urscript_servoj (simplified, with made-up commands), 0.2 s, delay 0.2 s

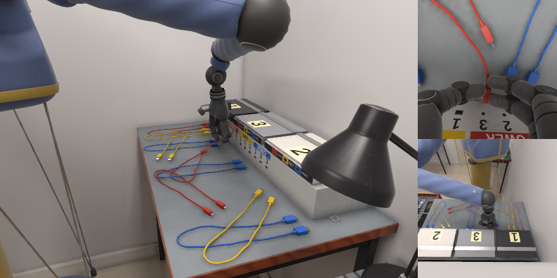R joints 69 54 -88 110 -75 -23 77, 682 -326 44, 12 0 -99, 42 91 5, 3, tips 0 -14 159, 15 9 160, -15 13 160. Torso joints 858. Camera -111 -1038 464, 66 66 -36, 70 -71 -1
servoj([1.1999, 0.9505, -1.5348, 1.9160, -1.3121, -0.3963, 1.3407])
rq_move(251)
set_thumb([0.000, -0.014, 0.159])
set_index([0.015, 0.009, 0.160])
set_middle([-0.015, 0.013, 0.160])
set_torso([0.858])

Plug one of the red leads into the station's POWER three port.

servoj([1.2244, 0.9395, -1.5619, 1.8818, -1.3078, -0.3723, 1.3327])
rq_move(255)
set_thumb([0.000, 0.010, 0.141])
set_index([0.015, -0.010, 0.147])
set_middle([-0.015, -0.009, 0.147])
